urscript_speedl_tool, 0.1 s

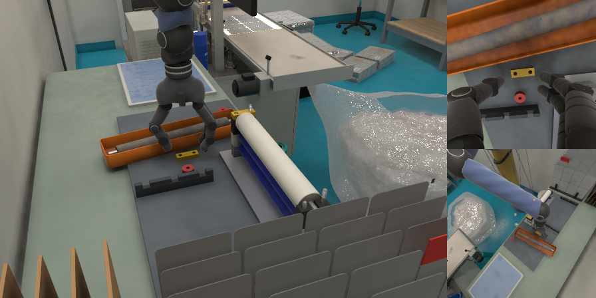R -105 516 834, 1 100 -1, 99 -1 15, 67, tips 0 -45 177, 15 43 178, -15 45 179. Base. Camera 1442, -1 54 84, 100 2 0

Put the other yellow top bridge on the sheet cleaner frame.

speedl(in_tool([-0.003, 0.001, 0.004, 0.02, 0.01, -0.03]), a=5)
rq_move(143)
set_thumb([0.000, 0.000, 0.000])
set_index([0.000, 0.000, 0.000])
set_middle([0.000, 0.000, 0.000])
set_base([0.000, 0.000, 0.00])
